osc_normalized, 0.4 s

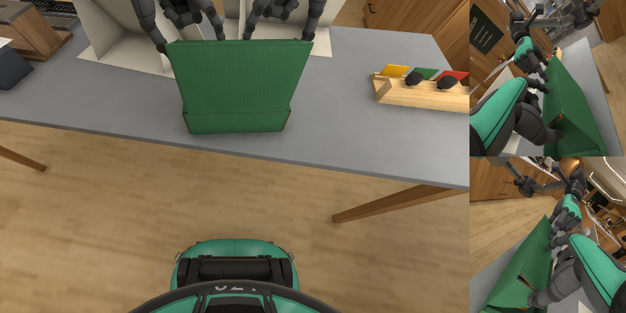R 516 -66 219, -3 27 -96, -5 96 27, 59, tips 19 -10 123, 23 94 127, 6 35 72, -10 34 66, -20 35 59. L 499 74 217, 4 -28 -96, -21 94 -28, 45, tips 16 -6 124, 21 -96 125, 6 -36 72, -9 -34 66, -20 -35 59. Base. Head 0 47. Camera 189 1 394, 46 0 -89, 0 -100 0

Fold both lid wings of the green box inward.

[0.000, 0.000, 0.000, 0.000, 0.000, 0.000, 0.08, -0.016, 0.019, 0.007, 0.000, 0.000, 0.000, 0.000, 0.000, 0.000, 0.000, 0.000, 0.000, 0.000, 0.000, 0.000, -0.001, 0.007, 0.008, -0.061, -0.021, -0.002, 0.37, -0.018, 0.049, 0.018, 0.005, 0.056, 0.002, 0.000, 0.000, 0.000, 0.000, 0.000, 0.000, 0.000, 0.000, 0.000, 0.000, 0.000, 0.000, 0.000, 0.000]
